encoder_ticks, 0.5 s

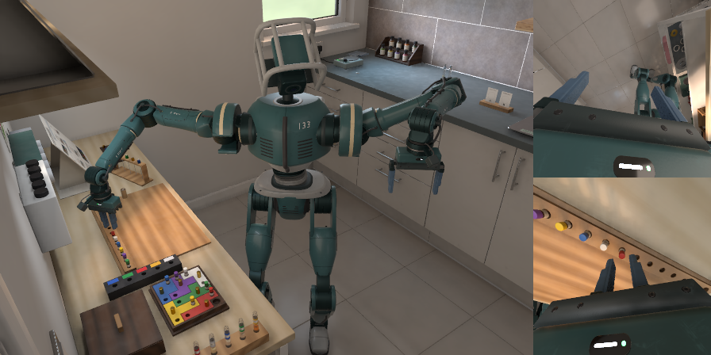R joints 64 106 -93 88 -81 63 -11, 234 -647 85, 0 0 -100, -17 -99 0, 26. L joints -1 116 17 113 120 -93 28, 345 380 355, 0 0 -100, 0 -100 0, 110. Torso joints 382. Base. Camera 1408 141 1013, -85 -14 -51, -14 99 -4
2781,3256,993,3046,1126,2764,1921,26,2033,3367,2241,3332,3412,991,2366,110,382,0,0,2048

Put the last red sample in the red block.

2776,3248,984,3039,1129,2751,1926,26,2033,3368,2241,3332,3412,991,2366,110,382,0,0,2048
